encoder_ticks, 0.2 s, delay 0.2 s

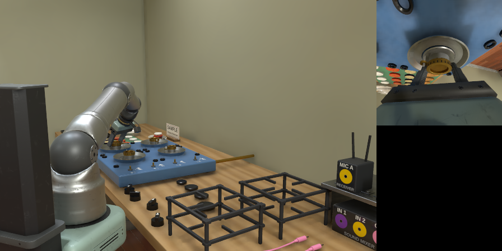R joints -15 68 14 40 18 58 111, 742 354 940, 10 52 -85, -98 18 0, 59. Torso joints 535. Base. Camera -657 -598 1307, 91 38 -17, 38 -93 -1
1881,2818,2205,2501,2253,2710,3314,59,535,0,0,2048

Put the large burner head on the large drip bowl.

1881,2820,2205,2502,2253,2706,3312,50,535,0,0,2048
